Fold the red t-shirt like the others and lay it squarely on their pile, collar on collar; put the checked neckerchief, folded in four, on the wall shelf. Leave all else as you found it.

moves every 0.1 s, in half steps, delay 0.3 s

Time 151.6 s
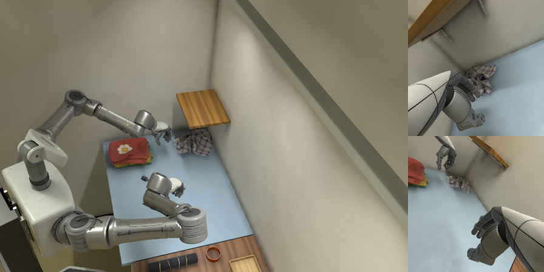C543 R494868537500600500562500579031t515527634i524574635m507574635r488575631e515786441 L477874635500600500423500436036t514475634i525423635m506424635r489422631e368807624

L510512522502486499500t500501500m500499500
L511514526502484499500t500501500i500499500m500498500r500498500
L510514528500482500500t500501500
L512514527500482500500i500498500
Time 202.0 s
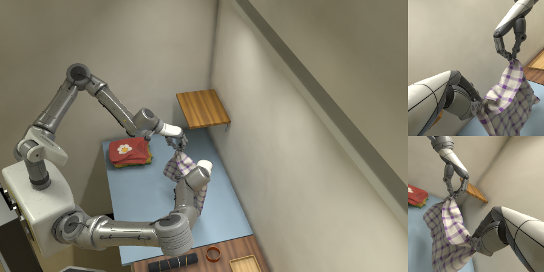C543 R525825530506597523524476594000t518549632i518562635m505555633r489554631e500755411 L499825572524597502403524493000t519451632i524436636m506440634r489443631e384756607

R464514472492502501500t503526486 L464512479500498509500t502476487
R461520471490502502500t503526486 L463520475500498509500t502476487
R461532467491502504500t503526486 L465532472498496510500t502476487
R462540469491504504500t503526486 L469540470499496512500t502476487
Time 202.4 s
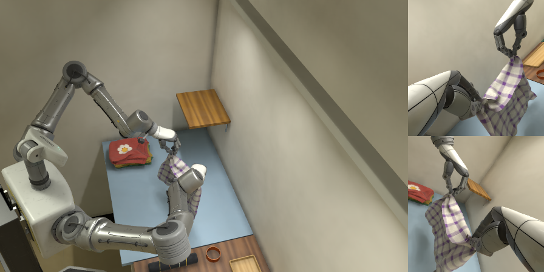C543 R518827523505598517526482595000t518549632i518562635m505555633r489554631e498757404 L490827567518598502402518491000t519451632i524436636m506440634r489443631e381751605

R470544476490504502500t503526486 L476544476499498512500t502476487
R479546483490502502500t503526486 L485546485500498509500t502476487e526514495
R491546495t503526486 L494546496t502476487
R502546504498500501500t503526486 L503546503499500503500t502475487
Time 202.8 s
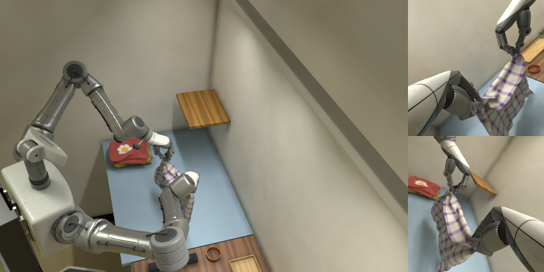C543 R511833516503599511528488595000t518549632i518562635m505555633r489554631e498760401 L483833562512599501401512489000t519451632i524436636m506440634r489443631e383752605

R514546511t503526486 L516546511t502475487
R524546515t503526486e523518531 L524548515t502476487
R533548520t503526486 L533548520t502475487
R537548523t503526486 L537548523t502475487
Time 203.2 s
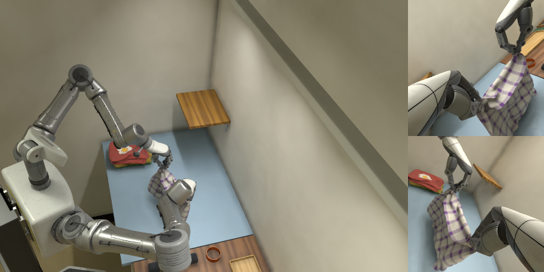C543 R510845515502600507529493595000t518549632i518562635m505555633r489554631e502765405 L483844560507600500401507488000t519451632i524436636m506440634r489443631e389759606

R542548525t503526486 L542548525t502475487e536546497
R545548528t503526486 L545548528t502476487e535544495
R547548527t503526486 L546548530t502475487i498521491e535548495
R548546529t503526486 L546548530t502475487e536548493
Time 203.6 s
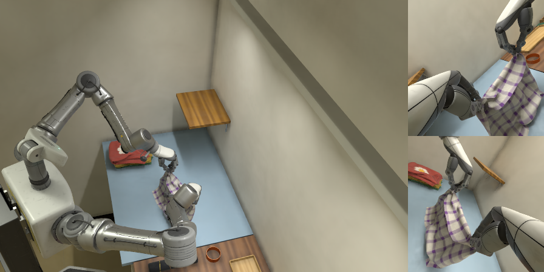C543 R518856519502600506529493595000t518549632i518562635m505555633r489554631e507770412 L491855565506600500401506488000t519451632i524436636m506440634r489443631e396769606

R547544527t503526486 L545546528t502475487
R545544526t503526486 L543544527t502475487r500501500
R539542524t503526486 L540542526t502476487
R537540523t503526486 L537542525t502476487
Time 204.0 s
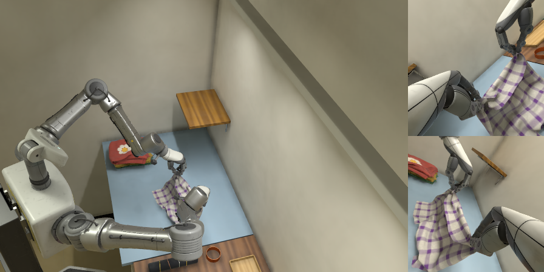C543 R527865525502600506529493595000t518549632i518562635m505555633r489554631e511775419 L500865570506600500401506488000t519450632i525437636m506440634r489443631e401775605

R537538523t503526486 L535540524501498497500t502476487
R536538521t503526486 L533538520t502475487
R533536520t503526486 L533536520500500496500t502475487
R532534518504500498500t503526486 L533536520t502476487
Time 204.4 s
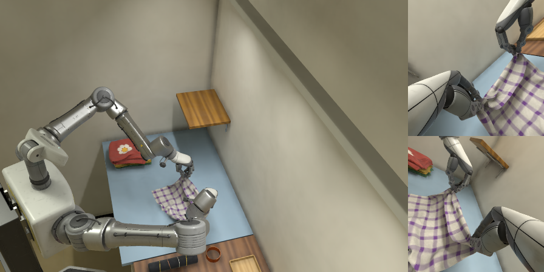C543 R537876531501600506529493595000t518549632i518562635m505555633r489554631e515783429 L511876576506600500401506488000t519450632i525437636m506440634r489444631e409786602

R532534518t503526486 L531534519501500497500t502476487e528540479
R531532519t503526486 L531532519t502476487e527538477
R531530519501502497500t503526486 L529530520501500497500t502475487e525538478
R528528518t503526486 L529530520t502475487e524536476
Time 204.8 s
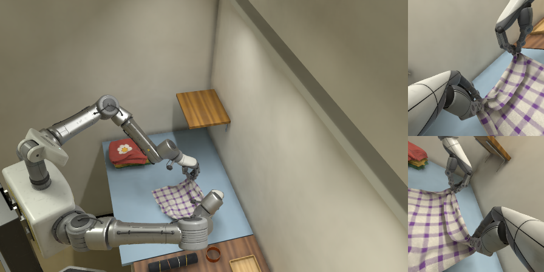C543 R544883535502600507529493595000t518549632i518562635m505555633r489554631e516788434 L517883580507600500401507488000t519450632i525437636m506440634r489444631e412793600

R527528516t503526486 L528528518500498496500t502476487e529534472
R527528516502500499500t503526486 L525528517t502476487e526536471
R525522517t503526486 L524522515501500497500t502476487e525532469
R522522514501500497500t503526486 L522524514t502475487e526530464
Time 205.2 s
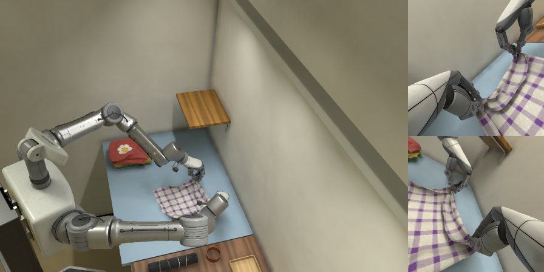C543 R552892539502600508529492595000t518549632i518562635m505555633r489554631e517795444 L525892585508600501401508488000t519450632i525437636m506440634r489444631e419801594

R522520514t503526486 L522520514t502475487e529528461
R521518513t503526486 L519518513t502476487
R518516512502500499500t503526486 L516518512t502476487
R516514511t503526486 L515514509t502476487e521532464
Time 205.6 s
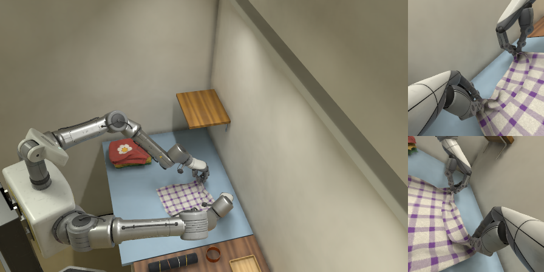C543 R558897543502600509529491595000t518549632i518562635m505555633r489554631e516798452 L531897589509600500401509488000t519450632i525437636m506440634r489444631e424806588

R510510507t503526486 L508508503503500497500t502475487e512526477
R501502502501502497500t503526486 Lt502475487e508514488
R496496500t503526486 Lt502476487
Rt503526486 Lt502476487
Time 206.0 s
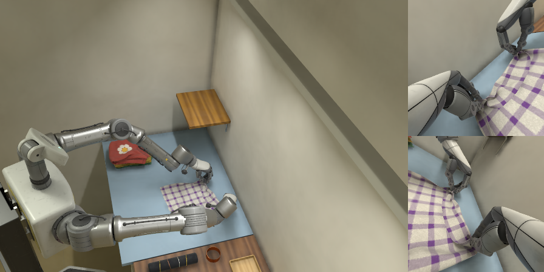C543 R562901545502599510529490595000t518549632i518562635m505555633r489554631e516801457 L536901591510600500401510488000t519450632i525437636m506440634r489444631e428810583

Rt503526486 Lt502476487
Rt503526486 Lt502476487
Rt502524488i503479492m500496498 Lt502477488i497520492r500499500
Rt501514494i504484494m500499499r500503500 Lt501487494i498514495m500504498r500497500
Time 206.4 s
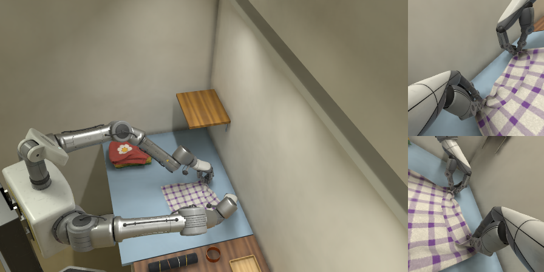C543 R563901545503599510529489595000t518549632i518562635m505555633r489554631e516802457 L537901591511599501401511488000t519450632i525437636m506440634r489444631e428811582

Rt499499500i505493498m501504501r500506500 L492496497t499502501i499506499m501500500r500495500e501508497
Rt498491502i503499499m501506502r500508500 Lt498510503i500502500m501498501r500495500
Rt498489502i502500499m501507502 Lt498511503r500496500
Rt498490502 Lt498510502m500498501
Ri501503501m501503501r500503500 Lt499505500i500498499m500498500r500498500
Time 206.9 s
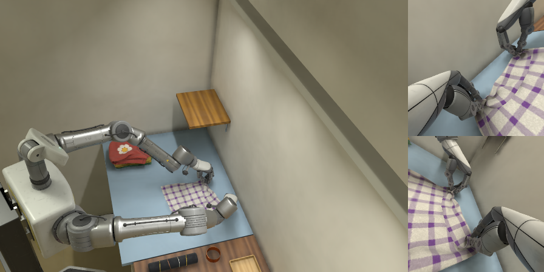C543 R563902546503599510529489595000t518549632i523561636m505556633r489557631e516802457 L537901591511599501401511488000t518451632i525437636m506440635r489442631e428811582

Ri500504500m500502500r500503500 Li500497500m500497500r500497500
R496496500i500503500m500502500 L490496498i500497500e500508500
Le500508500
Rt500499500i500502501m500502500r500502500 Lt500502500i500497500m500498500r500497500
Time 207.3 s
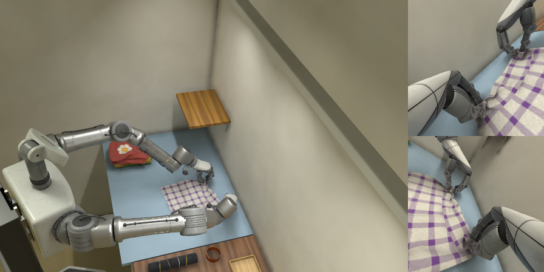C543 R563902546503599510529489595009t516537634i525562635m506563635r489563631e516802457 L537901591511599501401511488008t516463635i525439635m506438636r489437631e428812582

Rt500497500i500503501m500503500r500503500 Lt499503500i500496500m500497500r500497500
Ri500503500 Li500497500m500497500e501510497
hold
hold
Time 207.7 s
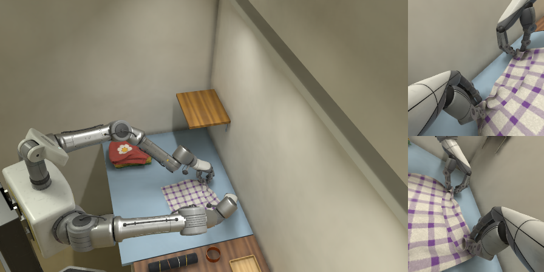C543 R563901546503599510529489595012t516536635i525565635m506565635r489566631e516802457 L537901591511599501401511488012t516464634i525435635m507435635r489434631e427812583

hold
Rt500498500i500502500m500502500r500502500 Lt500503500i500498500m500498500r500497500
Rt500497500i500503500m500503500r500503500 Li500497500m500497500
L492496497r500497500
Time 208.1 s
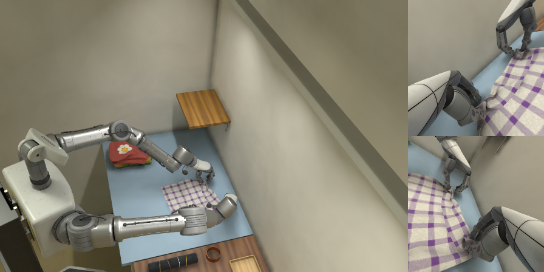C543 R563901546503599510529489595018t516533635i525568635m506568635r489568631e516802457 L536901591510599501401511488018t516466634i525432635m507432635r489432631e427813584

hold
R495496498t500499500i500501500m500502500r500502500 Lt500502500i500498500m500498500r500498500
Rt500497500i500503500m500503500r500503500 Lt499503500i500497500m500497500r500497500
Rm500503500 L493496499
R496498500
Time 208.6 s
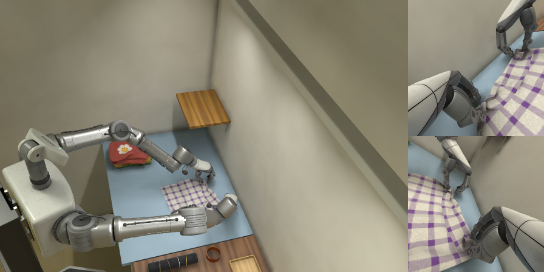C543 R563901546503599510529489595024t515530635i525571635m506570635r489571631e516802457 L536901591511599501401511488023t515469634i525430635m507429635r489429631e427813584

hold
hold
R495494498 L492494497
R495484498 L491484495
R495474498 L490474498
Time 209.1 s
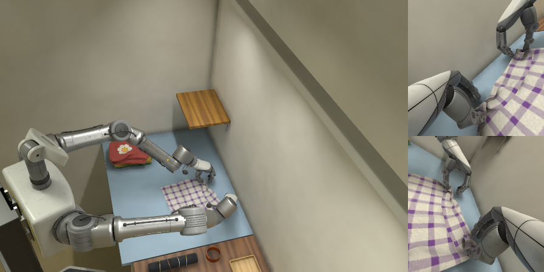C543 R563901546503599510529489595029t515528635i525574635m506574635r489574631e516802457 L537901591511599501401511488029t515472634i525427635m507427635r489426631e427812584

R495468498 L490468498
R495466498e497474512 L488466499
R493466499e496474511 L490464498
R493466499e496474511 L490466498
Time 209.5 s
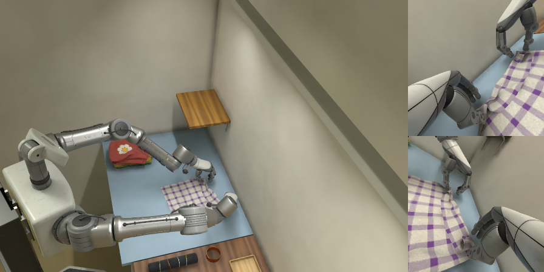C543 R563898545503599510529489595029t515528635i525574635m506574635r489574631e516799456 L537898591511599501401511488029t515472634i525427635m507427635r489426631e426810585

R492468497e495474509 L488466499
R490468493e496474506 L484468498
R484470488498500501500e496472502 L475472498499504503500
R472470482496500502500e497468493 L464470498499506503500
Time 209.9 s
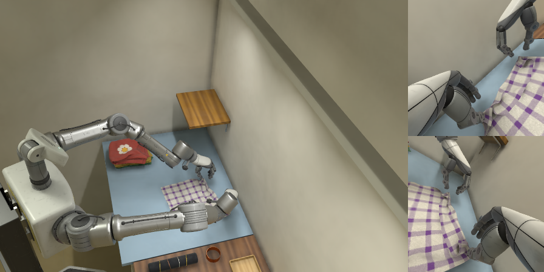C543 R563891545503599510529489595029t515528635i525574635m506574635r489574631e515792455 L536890591511599502401511488029t515472634i525427635m507427635r489426631e425803587

R457472469 L446472496499508503500
R445472456496500502500 L430472494500508504500
R436476450 L418476493500508504500
R431480448496500502500 L412480494498508505500
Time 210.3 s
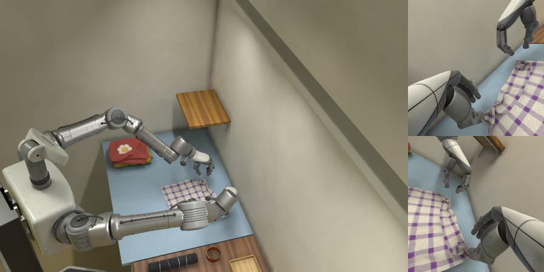C543 R560885543503600509529490595029t515528635i525574635m506574635r489574631e515787452 L532885591510600501401510490029t515472634i525427635m507427635r489426631e422797591

R428488447495498502500 L410488494498508505500
R432492451 L417492496498510505500
R440496459497500503500 L426498496498512505500
R444500464495500504500 L432500495498514505500
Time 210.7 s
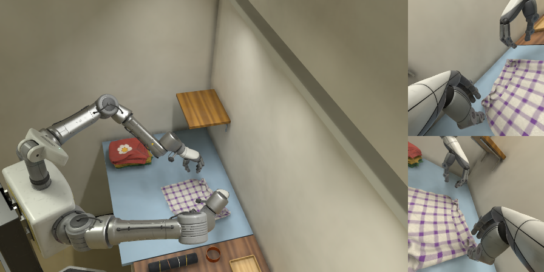C543 R546880531503600507530493595030t515528635i525574635m506574635r489574631e515783431 L515879590507600501400507497029t515472634i525427635m507427635r489426631e405790606

R447502465 L437502496498514505500
R448500466496500502500 L439502497500512504500e473478512
R450500467496500502500 L442502498500512504500
R452502471e494498483 L445504499500512504500
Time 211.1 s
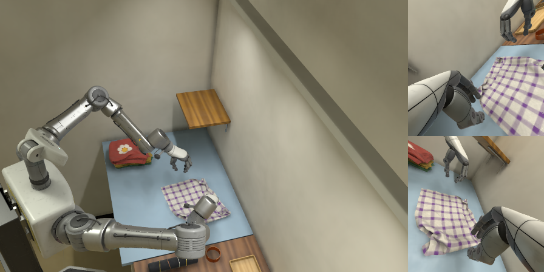C543 R534879522501600504529496595030t515528635i525574635m506574635r489574631e513783421 L500879589505600500400505505029t515472634i525427635m507427635r489426631e395787612

R455504474496500502500e496500486 L449506499499510503500
R459504477e497502488 L453506497499510503500
R462506478 L455506498499510503500
R465506481498498501500 L460506498499510503500
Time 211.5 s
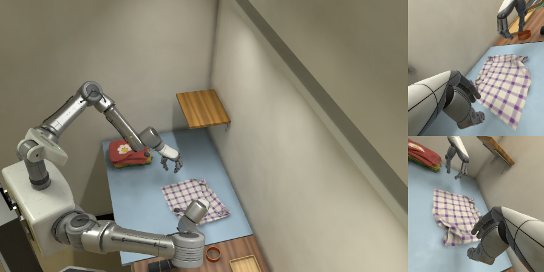C543 R525880516501600503530497595030t515528635i525574635m506574635r489574631e512783415 L489879589503600500401503513029t515472634i525427635m507427635r489426631e390784614

R470506483 L466506498499508503500
R476504486498500501500 L473504499499506503500
R486502493
L495500498
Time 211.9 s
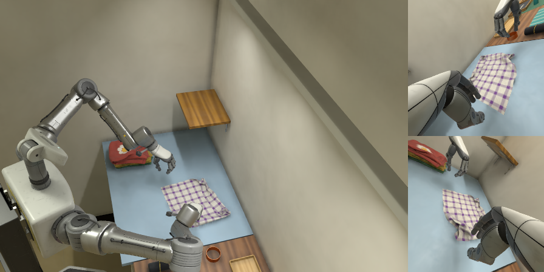C543 R517881511501600501529499596030t515528635i525574635m506574635r489574631e511785410 L479881588501600500402501521029t515472634i525427635m507427635r489426631e383783617

L497500499
R497498499
hold
hold
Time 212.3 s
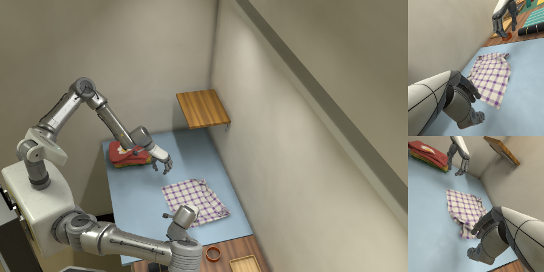C543 R515882509500600500529500596030t515528635i525574635m506574635r489574631e511785410 L477882588500600500403500523029t515472634i525427635m507427635r489426631e382782617

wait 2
R500502509502506499500 L502504495
R502506519504512498500r500501500 L506510489500498500500
R503510527505516496500 L510514487
R502512530506518495500t500499500i500501500m500501500 L511516486500498500500t500499500i500501500m500501500r500501500
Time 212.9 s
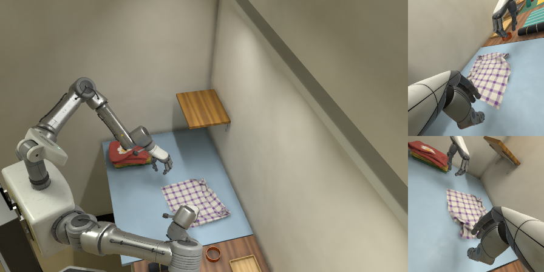C543 R515882509500600500530500595030t515528635i525574635m506574635r489574631e511786410 L477882588500600500403500523029t515472634i525427635m507427635r489426631e383782617

R502514530508520494500 L511518484502498499500
R502516530508522494500 L510520483
R501518532508524494500 L512520482500498500500
R502520530510524493500t500499500r500501500 L511522484500496500500r500501500
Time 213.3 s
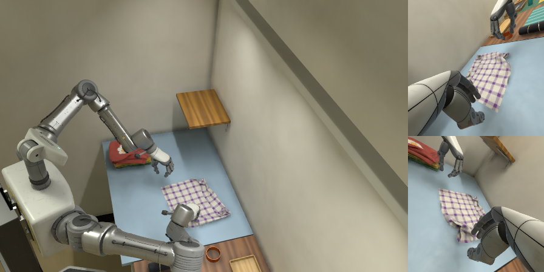C543 R516884515502600503540496592030t515528635i525574635m506574635r489575631e512791412 L479885586500600499402500521029t515472634i525427635m507427635r489426631e385786617

R501522526510526493500 L511524486i500501500m500501500
R499522522510526493500i500501500m500501500 L508524488499498498500t500499500r500501500
R499524518510526493500e506546537 L506524489499498498500t500495499i500502499
R499524513508526494500e504542529 L503526492t500499500i500501500
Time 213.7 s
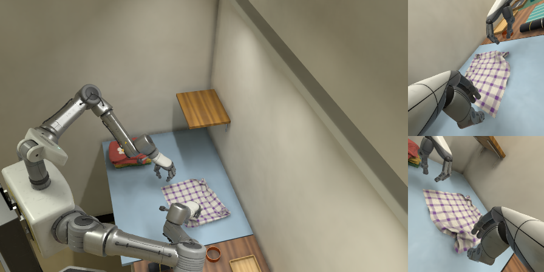C543 R517888521507599509555489583031t515527635i525575635m506575636r489575631e515801417 L482889582499600500402499520027t515471634i525428635m507427635r489427631e388792617

R500524509506518495500e502538523 L502526495500498500500
R497526503503510497500 L500526496
R498524501 L503522497
R498524501 L501522497
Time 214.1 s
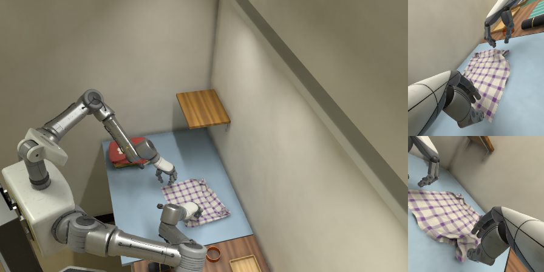C543 R518894526514598514570481569033t515526635i525576635m506576636r489576631e516813424 L484896580500600500402500518024t515469634i525429635m507428635r489428631e390800616

R499522503 L499520498
R498522501 L497520499
R498518501 L497518499
R498514501 L499514498
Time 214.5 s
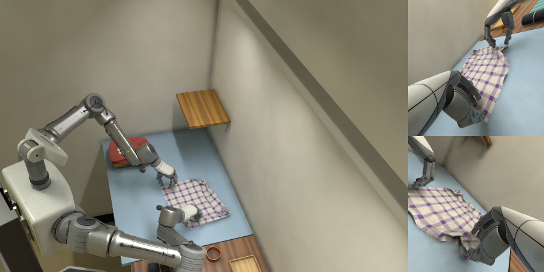C543 R518899526515598514572479566033t515526635i525576635m506576636r489576631e515816425 L485901579499600500402500518025t515470634i525429635m507428635r489428631e391804616

R497508499
L497502499
hold
Rt500498500 Li500499500
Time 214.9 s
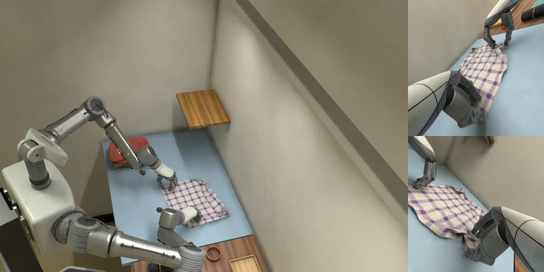C543 R518903527515598514572479567033t515526634i525576635m506576636r489576631e515820426 L485905579500600500402500518025t515470634i525429635m507428635r489428631e391808616

hold
R499504498t500497500
R498504496
R498504495t499497500 Lt500501500
R498504490
R496504486t499495501
R496502482t499494501
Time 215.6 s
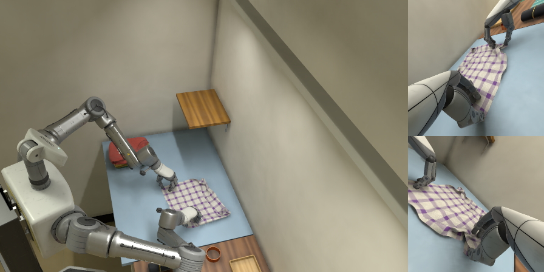C543 R518904527515598514572479567031t515528634i525576635m506576636r489576631e515820426 L485905579500600500402500518025t515470634i525429635m507429635r489428631e391809615

R495502478
R495502474t499493501
R493504470e498492481
R493504466t499494501
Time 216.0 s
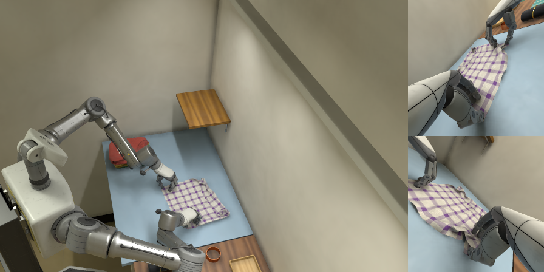C543 R517904524515598514572479566031t515528633i525576635m506576636r489576631e515820424 L485905579500600500402500518025t515470634i525429635m507429635r489428631e391809616

R492504467
R491504465t499494502
R493504466
R494504472
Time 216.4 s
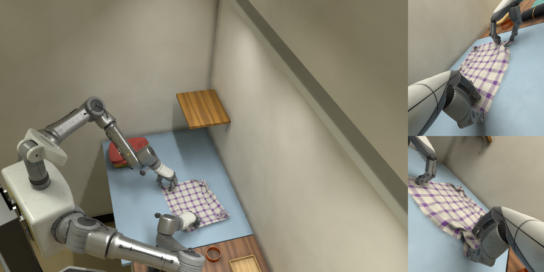C543 R517903519515598514572479566033t515527634i525576635m506576636r489576631e514819419 L485905579500600500402500518025t515470634i525429635m507429635r489428631e391809616

R494506483t499493501 Li500499501
hold
R498506496
Rt499492501
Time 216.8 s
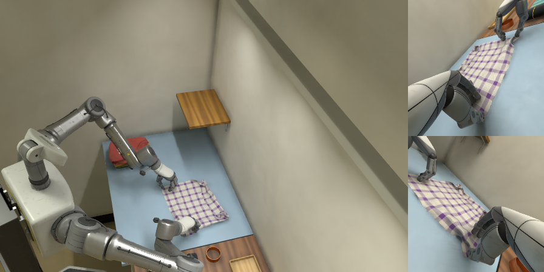C543 R516903513515598514572479566032t515527635i525576635m506576636r489576631e513818414 L485905579500600500402500518025t515470634i525429635m507429635r489428631e391809616

R498506496500498500500
R497506497496494502500t499492500 Li501499500
R497506497494488505500t499493500i500499500m500499500r500499500
R497506499492484506500
R496506502492480506500t499497501m500498500r500498500 Li500498500
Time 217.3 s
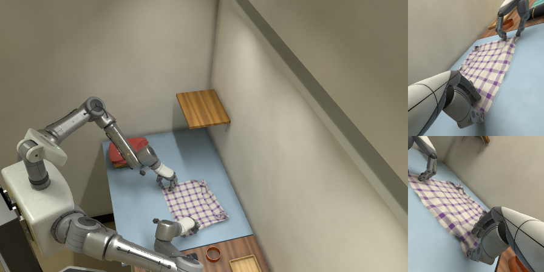C543 R515903512515598514571480567032t515527635i525576635m506576636r489576631e513817413 L485905579500600499402500518025t515470634i525429636m507428635r489428631e391809616

R495506502490478507500t500501500i500499500r500497500
R494506501489478509500t500508499i499496499m500497499r500495500
R495506502491478509500t501517496i499490498m500495498r500495500e506474519
R495504504491478509500t502522493i499487496m500493497 Lt500499500
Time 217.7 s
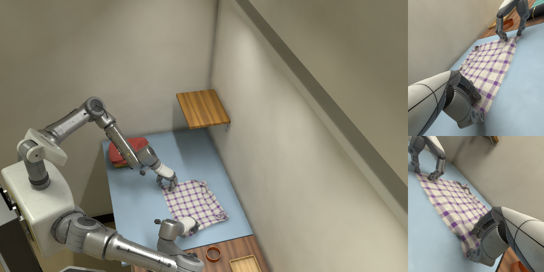C543 R515904512509599509563487577031t515527634i525575635m506574636r489574631e513812413 L485905579500600500402500518025t515470634i525429635m507429635r489428631e391809616

R497502503492482506500t501517495r500497500
R496500502494486505500t499506499i500496500m500496500r500497500
R496498500495492502500t498496502i500501501m500499501r500497500
R498498501498496501500t498493503i500501502m500500502r500497500
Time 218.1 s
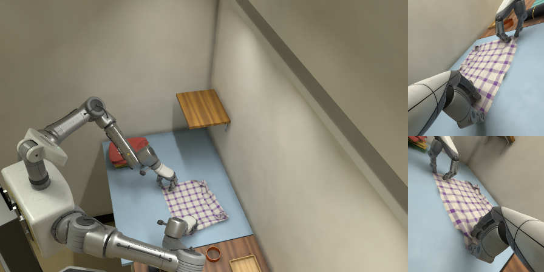C543 R514905512502600503552496586009t517542631i524565633m506569634r489569631e514808416 L485905579500600500402500518025t515470634i525429635m507429635r489428631e391809615

Rt498493502i500502501m500500501r500496500
R497498499t498494502i500502501 Lt500501500
R497500499t499495502i501503501m500501501
Rt499496502r500499500
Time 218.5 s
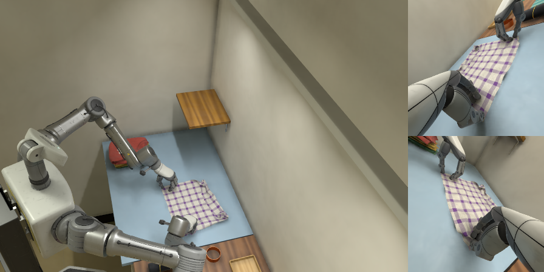C543 R513905513500600500545500589004t518544631i524563633m506565633r489566631e515805418 L485905579500600500402500518025t515469634i525429635m507429635r489428631e391809615

Rt499496501 Li500499501
Rr500499500 Lm499500500
Rt499497501i500501501 Lt500499500i500501500m500502500r500502500
R498502501t499497501i500502501m500501501r500502500 L500502500t500496499i500503499r500505500
R499502503m500502501r500505500 Lt501488497i499507498m500504499r500506500
R500502504t499497501i500503501r500506500 L502502499t502479494i499512497m500506498r500505500
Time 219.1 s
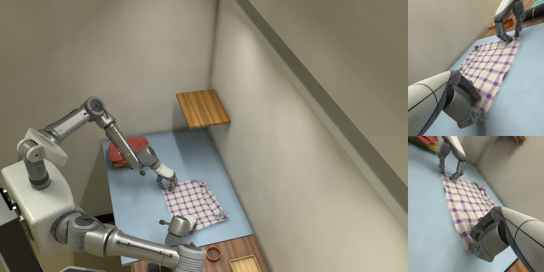C543 R513905513500600500545500589012t516537633i525565634m506566634r489562631e515805418 L485905579500600500402500518025t515470634i525429636m506429635r489428631e391809616

R502502504t500498501i500502501m500501501r500502500 Lt503473490i498515495m500507497
R502504504t500504499i500499500m500499500r500497500 L502500499t502478490i499513495m500507497r500502500
Rt501510497i500495498m500497499r500494500 L504498498t500485493i499510496m500506498r500503500
R499504503t502517495i499492497m500495498 L504498498t500487494r500503500
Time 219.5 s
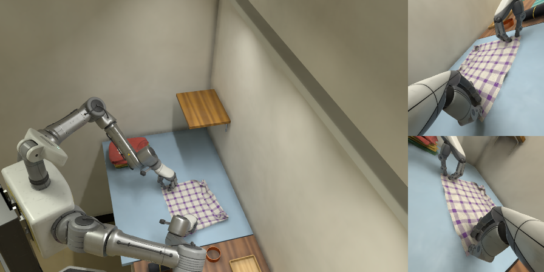C543 R514905513500600500545500589015t516534634i525566635m506567635r489567631e515805418 L486905579500600500402500518002t518455630i524438633m506434634r489434631e392809615

R500502504t502521492i499489496m500494498 L502498499t497514507i500496503m500496504r500501500
Rt502522490i498488496m500494498 L502498499t497513506i500498502m500497504
R499500503t502521490i498488495m500494498r500499500 L502498499t498510505i500499502m500500503r500502500
R502500504t502522490i498487495 L502500499t500500501i500499500m500499500r500504500
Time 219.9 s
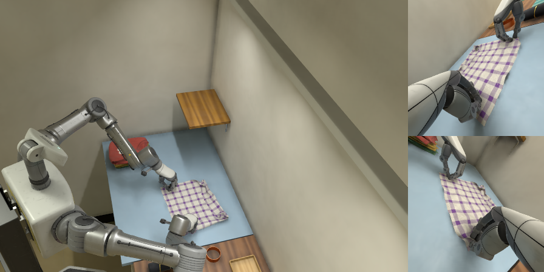C543 R514905514500600500545500589000t518545631i524560633m506563633r489562631e515805419 L487905579500600500402500518000t519448628i525439633m506441632r489437631e393809615

R502500504t502522490i498486495m499494498r500498500 L502502499t501488497i499505499m500502499r500505500
R502500504t502523489i498485494r500498500 L502502499t502477491i499511496m500505498
Rt502523489i498484494m500494498r500498500 L502500499t503470485i498516493m500509496
R499502503t502523489m500494498r500498500 Lt503475487i498515493r500501500
